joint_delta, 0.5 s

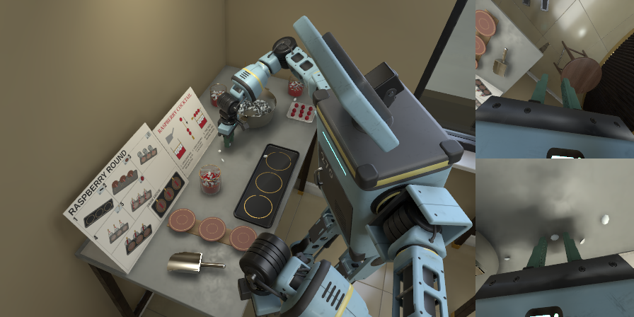R joints 89 86 -103 112 -101 66 -115, 329 -471 884, 0 1 -100, 59 81 1, 32. L joints 123 62 -89 107 105 -104 48, 415 332 1183, 0 0 -100, -1 100 0, 27. Torso joints 498. Base. Camera 529 609 1970, -15 -66 -74, -98 20 1

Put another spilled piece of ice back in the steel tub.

R497498498498498495501500 B500500500
